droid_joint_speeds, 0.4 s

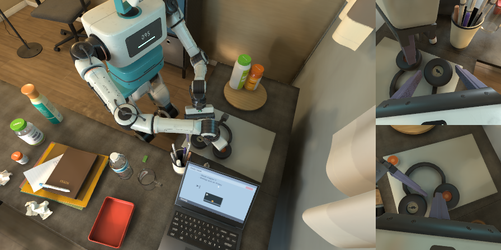R joints 75 15 -77 53 -92 72 -42, 619 -52 66, 9 35 -93, 97 -24 1, 0. L joints 40 6 -51 93 -150 78 11, 528 -75 49, 41 -40 -82, -71 -71 -1, 110. Torso joints 315. Base. Camera 759 -502 955, -31 42 -85, 78 63 3

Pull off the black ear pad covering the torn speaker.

[0.00, 0.00, 0.00, 0.00, 0.00, 0.00, 0.00, 1.00, 0.01, -0.01, 0.00, -0.04, 0.01, -0.01, -0.01, 0.45, 0.000, 0.000, 0.000, 0.000]
